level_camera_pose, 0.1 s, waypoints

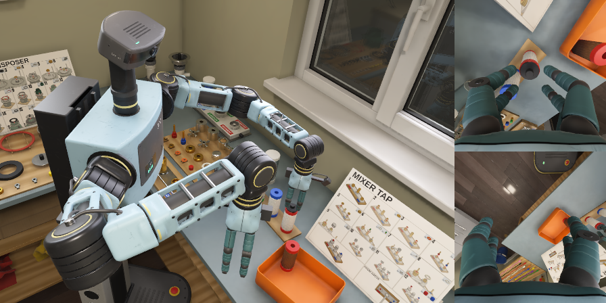R 78 660 509, 0 100 0, 17 0 98, 112, tips 19 -66 131, 19 66 131, -19 66 131, -19 -66 131. L 296 899 881, 0 100 0, -32 0 -95, 41, tips 19 28 131, 19 -29 131, -19 -28 131, -19 28 131. Base. Camera 1061, 5 63 78, 100 -8 0
R520665377500600500517500598112t500500500i500500500m500500500r500500500 L574725470500600500468500405041t500500500i500500500m500500500r500500500 B500500500

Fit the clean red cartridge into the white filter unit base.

L574732470500600500468500405041t500501500r500501500
